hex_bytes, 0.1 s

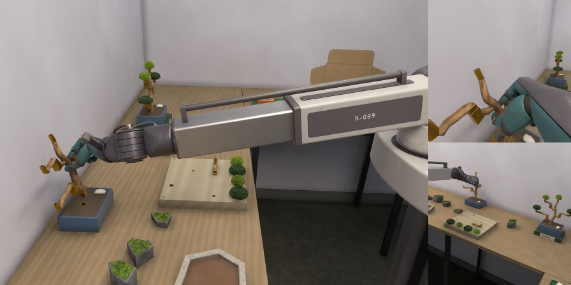R -364 473 857, -72 69 -6, -31 -24 92, 0, tips 15 36 121, 17 63 122, 7 33 70, -8 28 64, -17 31 56. Base. Camera 622, 1 42 91, 100 -3 0

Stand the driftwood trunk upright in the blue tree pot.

7F17FD80D80181381CFFF800800800800800800800800800800800800800800800800800800
